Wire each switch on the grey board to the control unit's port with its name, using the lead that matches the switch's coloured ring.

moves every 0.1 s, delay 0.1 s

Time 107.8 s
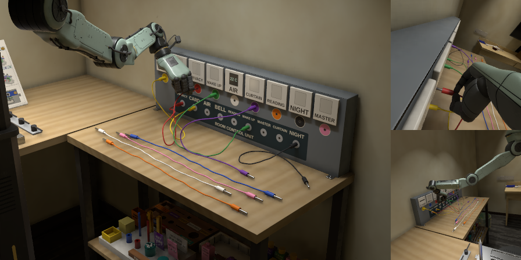C523 R492669733520597513553500415000t522545629i525563631m508554575r486552567e433610668

hold
R503500503501500499500t501506497i501494496
R506500506503500498500t502508496i502492495m500500501
R507500507503500497500
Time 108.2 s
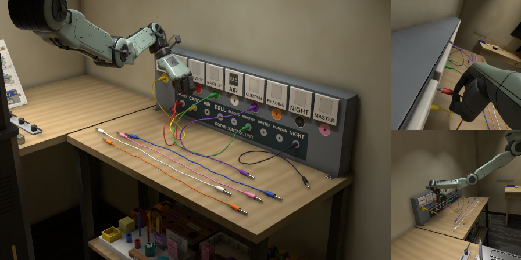C523 R492669734521597514553501415000t522545629i525563631m508554575r486552567e433609668

R508500507503499496500t502509496i502491495
R507500507503500497500t502510495i501490494
R507500507t502512494i501488493
R507499507501500499500t503513493i503487492
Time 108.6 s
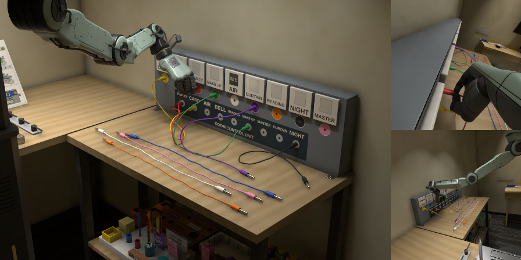C523 R495669736525595518553502415000t521545629i525563631m508554576r486552567e433607669

R508499507t503515492i503485491
R507498507502500499500t503516491i502484490m500500499
R507499507
R508499507
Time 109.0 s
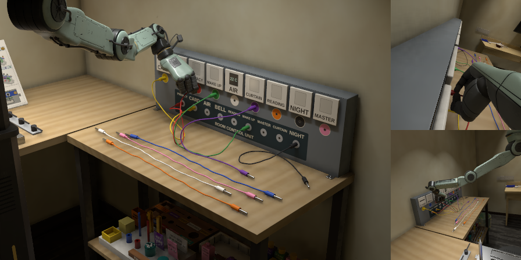C523 R496669737526595519553502415000t520546629i525563631m508554576r486552567e434604670

R508499507501499499500
hold
hold
R504499503
